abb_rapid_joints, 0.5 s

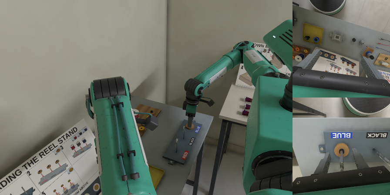R joints 87 75 -104 134 -103 78 -125, 394 -327 851, 1 1 -100, -8 100 1, 58. L joints 136 57 -110 114 120 -98 55, 465 285 1168, 0 0 -100, 0 100 0, 110. Torso joints 593. Base. Camera 228 643 1644, 33 -77 -55, -93 -37 -3
T_ROB_R: MoveAbsJ [86.8,74.8,-104.3,133.5,-103.1,77.5,-124.7], vmax, fine, tool0;
T_ROB_R: g_MoveTo 57.9;
T_ROB_L: MoveAbsJ [136.3,56.8,-110.4,114.2,119.9,-97.7,55.0], vmax, fine, tool0;
T_ROB_L: g_MoveTo 110.0;
Set_torso [593.4];
Set_base [0.0,0.0,0.0];

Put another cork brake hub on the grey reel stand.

T_ROB_R: MoveAbsJ [93.8,70.4,-100.4,121.9,-92.8,82.9,-123.2], vmax, fine, tool0;
T_ROB_R: g_MoveTo 54.9;
T_ROB_L: MoveAbsJ [136.7,56.7,-111.0,114.2,120.0,-97.4,54.8], vmax, fine, tool0;
